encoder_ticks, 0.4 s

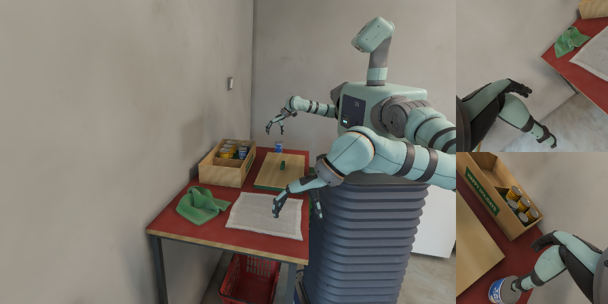R joints -33 54 37 128 83 -80 34, 280 -490 139, 0 0 -100, 99 -12 0, 68, tips 13 -1 105, 18 80 106, 4 80 105. L joints -7 79 19 109 103 -76 23, 405 471 213, 0 0 -100, -98 20 0, 81, tips 13 10 103, 18 -89 104, 3 -90 105. Torso joints 318. Base. Camera 577 1002 564, -1 -94 -34, -100 1 0
1667,2658,2472,3501,2997,1142,2434,68,13,-1,105,18,80,106,4,80,105,1970,2946,2260,3283,3218,1182,2310,81,13,10,103,18,-89,104,3,-90,105,318,0,0,2048

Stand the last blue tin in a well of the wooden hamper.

1627,2602,2487,3480,2991,1178,2339,68,13,-1,105,18,80,106,4,80,105,1970,2946,2260,3283,3218,1182,2311,81,13,10,103,18,-89,104,3,-90,105,318,0,0,2048
